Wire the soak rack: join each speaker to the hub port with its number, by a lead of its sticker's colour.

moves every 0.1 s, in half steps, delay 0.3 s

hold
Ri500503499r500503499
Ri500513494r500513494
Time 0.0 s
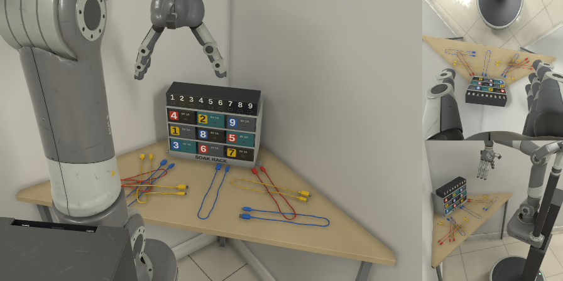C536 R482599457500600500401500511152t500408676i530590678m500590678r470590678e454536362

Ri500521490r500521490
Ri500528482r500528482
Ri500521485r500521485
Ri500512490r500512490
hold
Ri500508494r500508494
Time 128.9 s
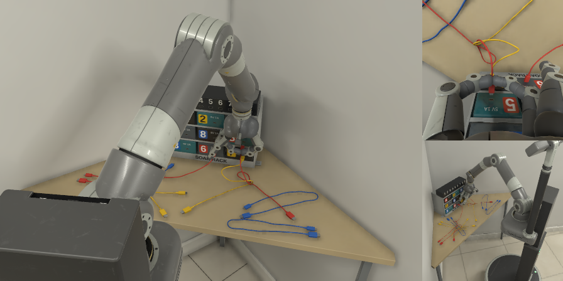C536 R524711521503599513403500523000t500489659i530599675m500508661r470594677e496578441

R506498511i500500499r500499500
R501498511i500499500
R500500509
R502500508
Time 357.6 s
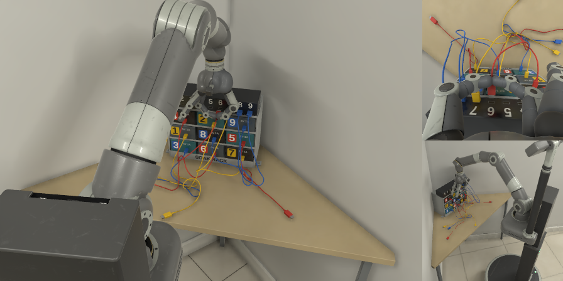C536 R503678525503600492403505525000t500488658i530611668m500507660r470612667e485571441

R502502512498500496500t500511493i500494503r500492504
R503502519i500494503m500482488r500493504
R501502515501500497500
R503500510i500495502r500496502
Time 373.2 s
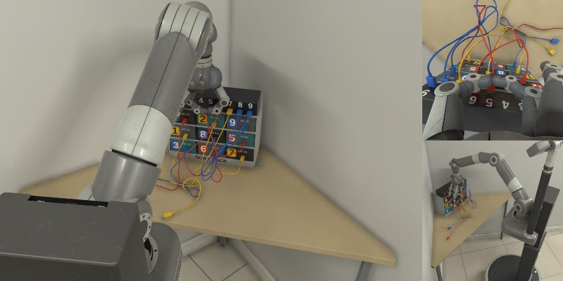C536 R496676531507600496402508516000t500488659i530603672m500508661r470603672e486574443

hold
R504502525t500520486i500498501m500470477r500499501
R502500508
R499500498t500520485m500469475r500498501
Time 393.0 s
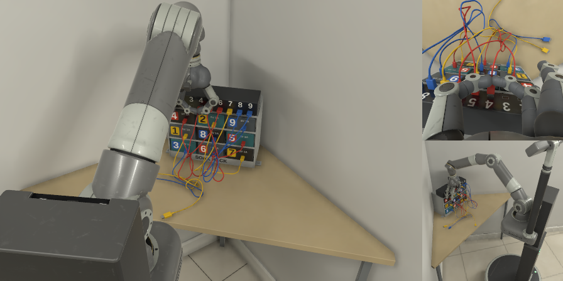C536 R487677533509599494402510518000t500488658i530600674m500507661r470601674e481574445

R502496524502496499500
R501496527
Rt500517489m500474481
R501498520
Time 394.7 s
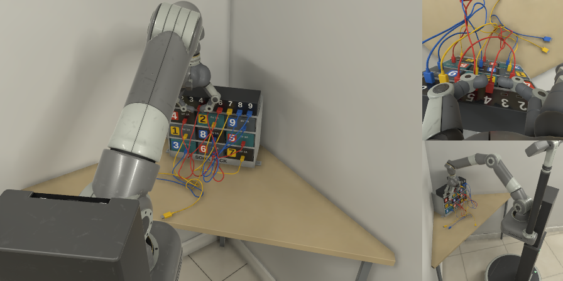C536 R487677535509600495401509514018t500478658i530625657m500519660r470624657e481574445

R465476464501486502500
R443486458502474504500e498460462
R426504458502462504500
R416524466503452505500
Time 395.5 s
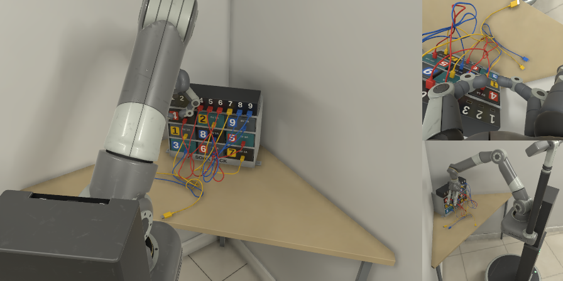C536 R466678522506600501404506474015t500479658i530625657m500518660r470624657e479563435

R437564502501436506500
R440564502501436506500
R445564502499438507500
R452564503498442505500
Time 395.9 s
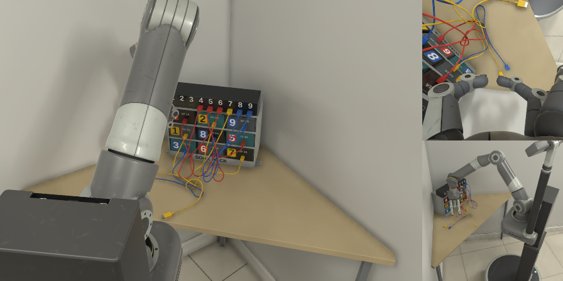C536 R451691520501600503427503432015t500479658i530625657m500518660r470624657e480569441

R459558504500452504500
R467552502500464504500
R480540501499478503500
R491530500500488500500
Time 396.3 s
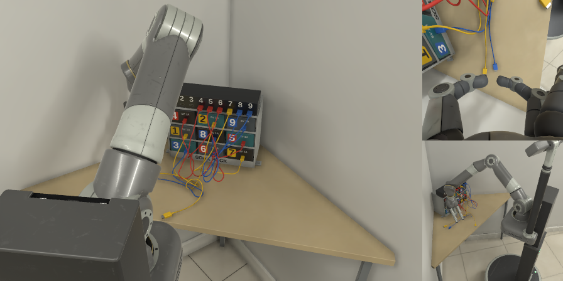C536 R439705521496600501463500407015t500479658i530625657m500518660r470624657e480579449

R498516501
hold
hold
hold
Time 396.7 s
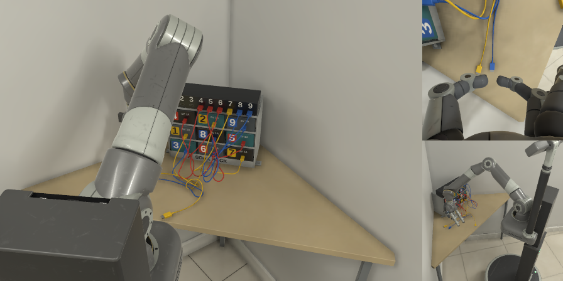C536 R436712521496600500474499403015t500479658i530625657m500518660r470624657e480584452

R499532498
R499564498499500503500
R499576498
R499572498
R498562496
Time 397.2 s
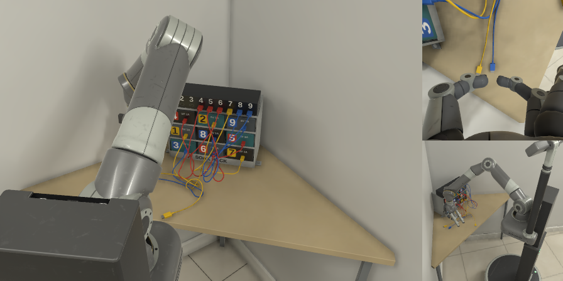C536 R436717521495600500474499403015t500479658i530625657m500518660r470624657e480588455

R499552498
R500538500
R500528500
R500518500
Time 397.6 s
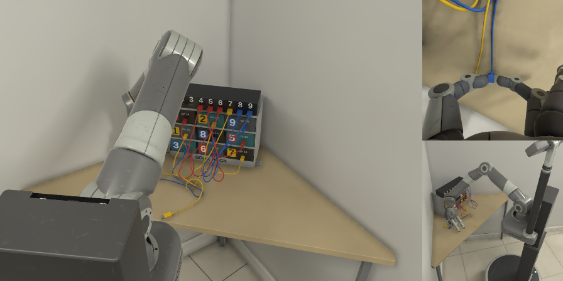C536 R436732521494600500474498403015t500479658i530625657m500518660r470624657e479597459

R500510500
R500504500
hold
Rt500500501
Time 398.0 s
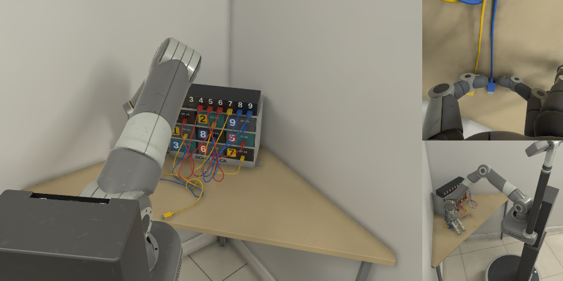C536 R436737521494600500474498403015t500480657i530625657m500518660r470624657e479600461

hold
Rt500503501m500496501
Rt500504500m500495500
hold
Rt500504500m500495500
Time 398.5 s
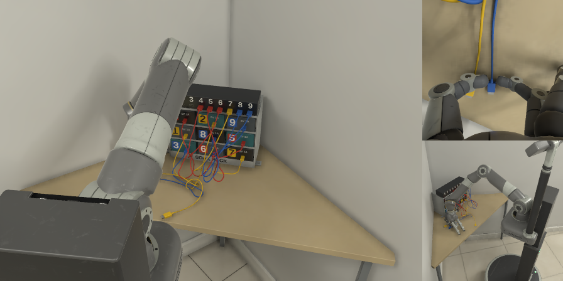C536 R436737521494600500474499403014t500480657i530625657m500517660r470624657e479600461

Rm500495501
Rt500503501
Rt500503500m500495500
Rt500504500m500495500
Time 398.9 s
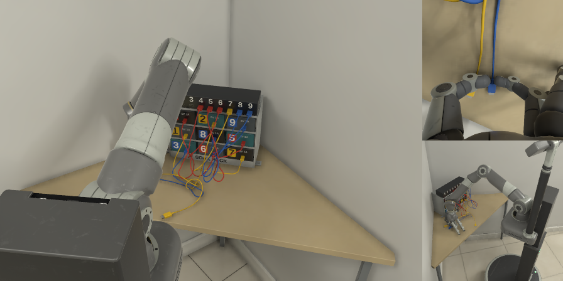C536 R436737521494600500474499403005t500484657i530625657m500512660r470624657e478600461

Rt500504500m500498500
Rt500501500i500499501m500498499r500499501
Rt500502498i500493506m500495497r500494505
Rm500494497r500493506
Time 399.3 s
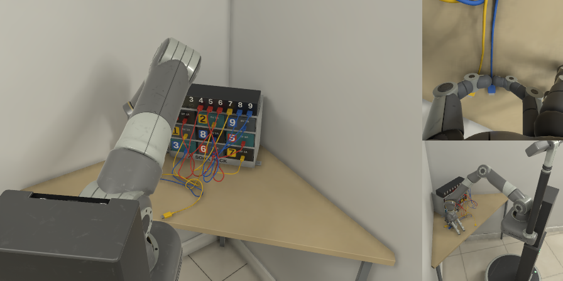C536 R436737521494600500474499403000t500487658i530625657m500508660r470624657e479600461

R502502499i500493506r500492506
R502496499i500492506r500492506
R500490500t500503499r500492506
R500478500i500492506r500492505e508488494
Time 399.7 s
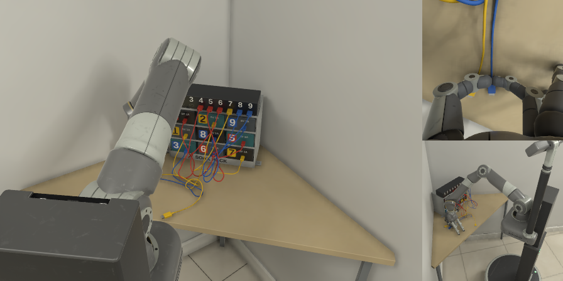C536 R436737521494600500474499403000t500486657i530620661m500507660r470618662e479600461

R500470500t500502499i500492505m500496498r500492505
R500466500t500502500i500493504m500497499r500495503
R500470500i500496502r500499501
R500480500i500501500r500502499
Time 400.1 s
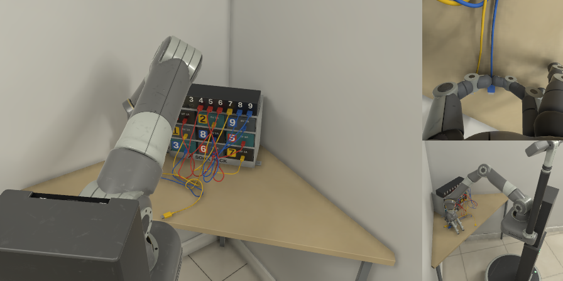C536 R436734521494600500474499403000t500486657i530613666m500507660r470610668e479599460

Rt500502499
hold
Ri500500499m500497498r500502499
R500498500t500503498i500501499m500495497r500503498
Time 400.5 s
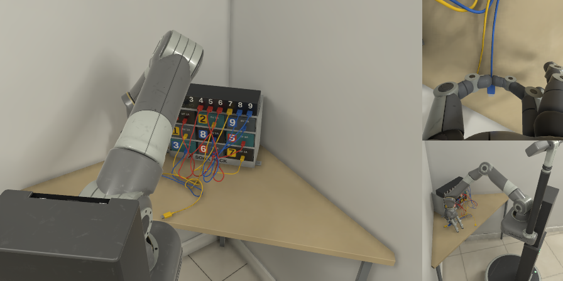C536 R436729521494600500474499403000t500487658i530610669m500507660r470608669e480595458

R500484500t500506497i500500499m500491494r500501499
R500468500i500499501m500490494r500498501
R500446500t500507496i500497502m500489493r500497502
R503428501500502500500i500496502m500488493r500496502
R513414500501516497500t500507496i500496502r500496503
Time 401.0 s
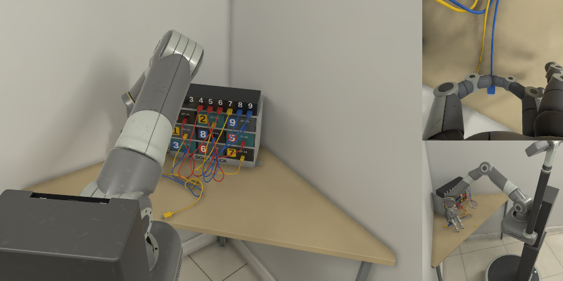C536 R436727521494600500474499403000t500487658i530610668m500507660r470610668e480592457

R525408500501532497500t500508496i500496502m500487492r500496502
R539412502500548496500t500508495i500499501m500486491r500498501
R548422501499558494500t500509495m500485491
R553428501499564494500i500502499m500485490r500502499
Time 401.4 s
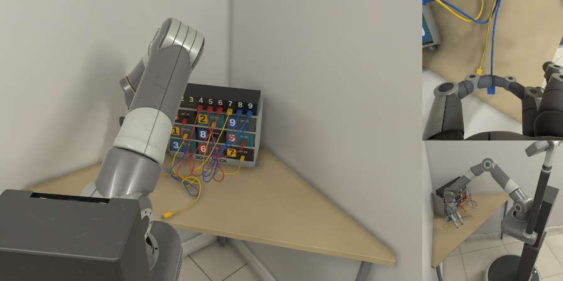C536 R438710521496600501466500406000t500487658i530605671m500507660r470606671e481580450

R553430501497566495500t500510494i500502499m500484489r500503499
R556434502496566493500i500503498m500483489r500503498
R556438502496566493500t500511493m500482488r500502499
R558444503494568494500
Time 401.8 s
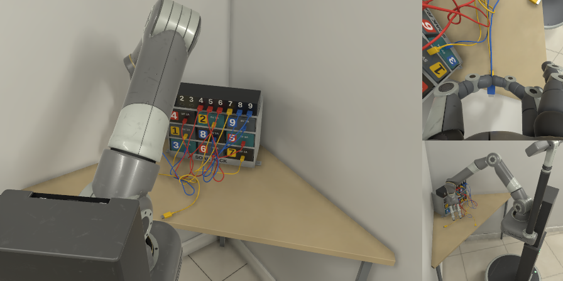C536 R449693521500600503428502430000t500487658i530605671m500506660r470605671e479569441

R564452505494568494500t500512493m500481487
R566470510495568496500e505504502
R567486514495564496500t500513492m500480486
R559498525494550497500t500511493m500482488
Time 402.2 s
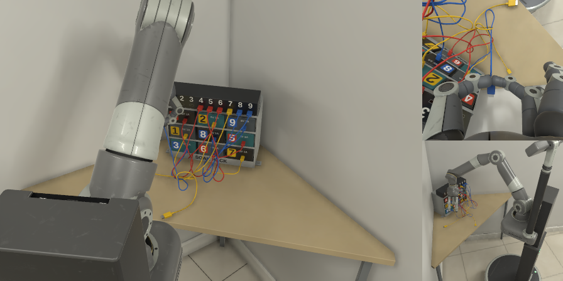C536 R462680521505600498403504476000t500487658i530608669m500506660r470608669e477564437

R546504535495534498500t500509495m500485491
R529506537496518497500t500507496i500502499m500489493r500502499
R516504530499508498500t500504498i500504498m500493496r500504497
R506500515i500506496m500494497r500506496
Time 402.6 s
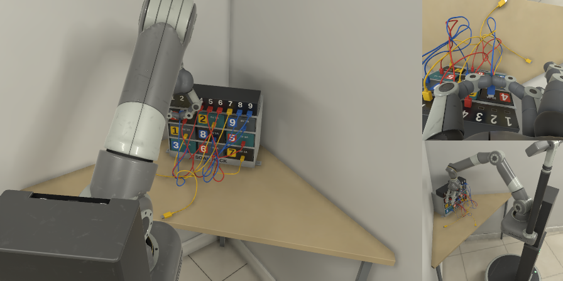C536 R475677526505600492402506518000t500488658i530608669m500506661r470608670e479570442

R500500504i500505496r500506496
Ri500503498m500493496r500504498
Ri500501500r500500499
Rt500505497i500498501m500492495r500499501
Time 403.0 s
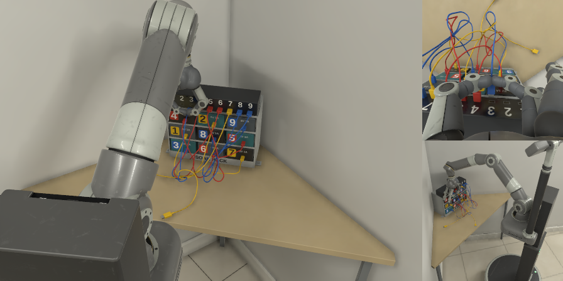C536 R478677531505599491403507525000t500488658i530611667m500506661r470611667e479573445

R501498502t500506497i500496503m500491495
R501500511501498502500t500506496i500497502m500490494r500496502
R502502517502498504500i500497502r500498501
R504502516t500507496i500496502m500489493r500499501
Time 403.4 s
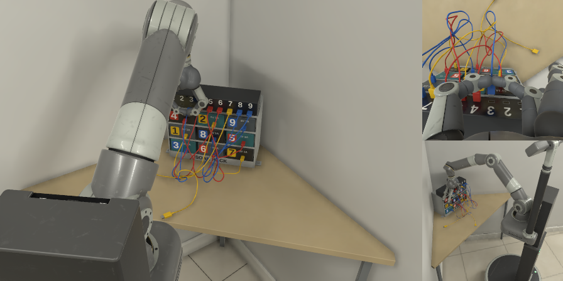C536 R478677531505599491403507524000t500487658i530614666m500507661r470614666e479573445

R503500510i500496502m500488492r500496503
R501500506t500508495i500496502m500487492r500495503
R501498506502498499500i500497502m500486491r500499501
R500498504t500509495i500496502r500499501
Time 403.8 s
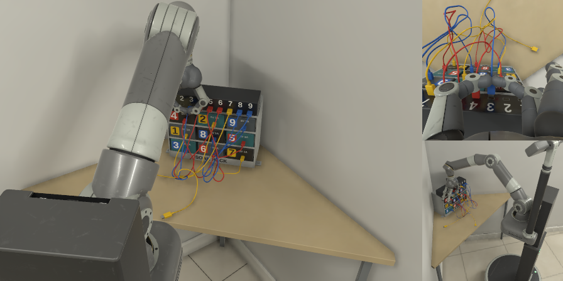C536 R479678534504600492403505524000t500488658i530609669m500507661r470613666e479576447

R500498504502496499500t500509494i500497502m500485490r500498501
R501498506504496498500t500510494i500499501m500484490r500501499
R501498506504496500500i500501500m500484489
R501496506503496501500t500511493i500502499m500483488r500501499
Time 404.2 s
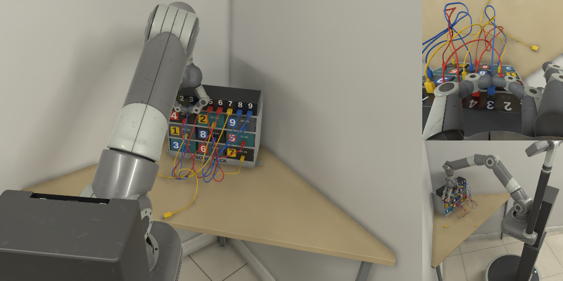C536 R479677535504600493403506522000t500488658i530604671m500506661r470610669e479576447

R500496509502496499500i500502499m500482488r500499500
R501496515t500512492i500503498m500481487r500499500
R504496520r500499500
R506498524503498501500t500513492m500480486
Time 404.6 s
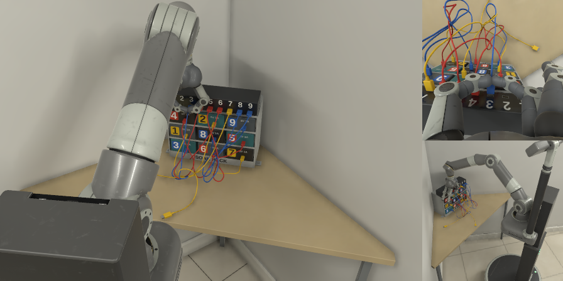C536 R479677535504600494402505520000t500488659i530605671m500506661r470610668e479575446

R505496527
R505496522t500514491m500479485
R504496520502502499500i500499501m500478484
Rt500515490r500499501
